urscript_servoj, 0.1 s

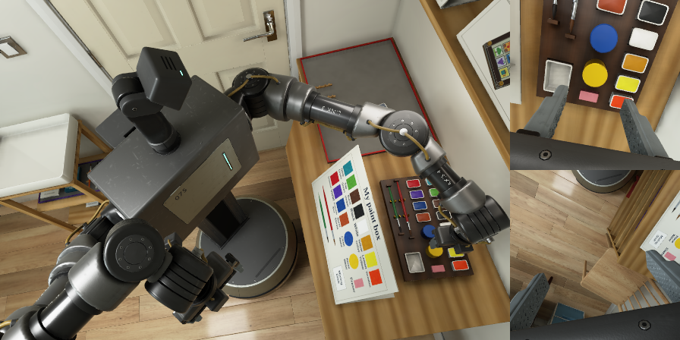R joints 143 26 -90 121 -83 52 -172, 354 -154 491, 0 0 -100, 0 100 0, 110. L joints 95 20 -119 44 -74 22 73, 672 339 148, 0 0 -100, 69 73 0, 60. Torso joints 792. Base. Camera 533 -77 1178, -39 21 -90, 73 67 -16
servoj([2.4893, 0.4516, -1.5775, 2.1088, -1.4499, 0.9086, -2.9983]) # right
rq_move(0) # right
servoj([1.6600, 0.3490, -2.0695, 0.7738, -1.2911, 0.3880, 1.2735]) # left
rq_move(116) # left
set_torso([0.792])
set_base([0.000, 0.000, 0.0000])

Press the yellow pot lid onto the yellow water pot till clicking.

halt
